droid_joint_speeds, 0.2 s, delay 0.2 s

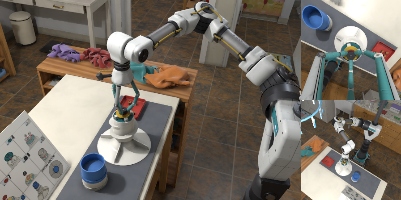R joints 118 31 -106 98 111 -85 158, 599 -107 219, 0 0 -100, -9 -100 0, 25, tips 0 -19 198, 16 10 199, -16 9 199. Torso joints 348. Base. Camera 322 717 979, 15 -76 -63, -97 -23 4

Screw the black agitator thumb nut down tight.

[-0.11, 0.04, 0.15, 0.01, -0.07, -0.10, -1.11, 0.83, 0.000, -0.009, 0.000, 0.009, 0.007, 0.001, -0.006, 0.004, 0.001, 0.000, 0.000, 0.000, 0.00]
